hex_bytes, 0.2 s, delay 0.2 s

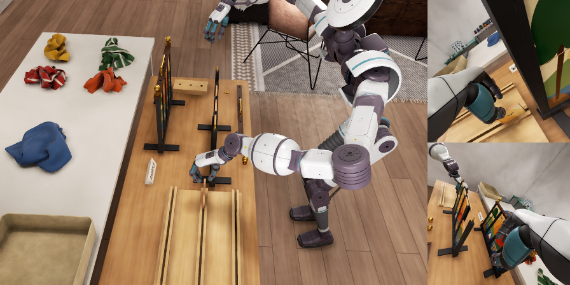R 51 1017 1893, -11 99 -13, -65 -17 -74, 41, tips 21 27 153, 30 88 155, 6 88 154. L 15 1290 1196, -3 100 0, 100 3 -4, 24, tips 21 -36 153, 30 -80 155, 6 -81 155. Base. Camera 1453, 3 67 74, 100 -4 0

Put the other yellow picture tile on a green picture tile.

800800800800800800A828008008008008008008008008007FB806809800800800CD3800800800800800800800800800800800800
